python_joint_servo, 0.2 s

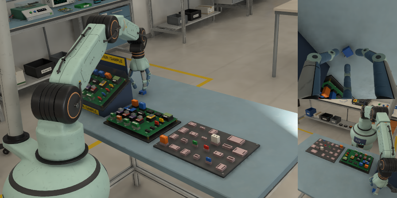R joints -25 57 54 -4 63 83, 592 283 36, 0 0 -100, 55 -84 0, 48, tips 0 -32 147, 27 16 147, -27 16 146. Torso joints 286. Base. Camera -528 -937 740, 62 66 -43, 69 -72 -9
arm.servo_j([-0.437, 0.990, 0.935, -0.064, 1.106, 1.456])
arm.gripper.move(0.048)
arm.move_thumb(0.000, -0.032, 0.147)
arm.move_index(0.027, 0.016, 0.147)
arm.move_middle(-0.027, 0.016, 0.146)
torso.move(0.286)
base.move(0.000, 0.000, 0.000)

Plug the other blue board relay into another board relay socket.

arm.servo_j([-0.438, 1.013, 0.939, -0.065, 1.079, 1.434])
arm.move_middle(-0.028, 0.015, 0.147)
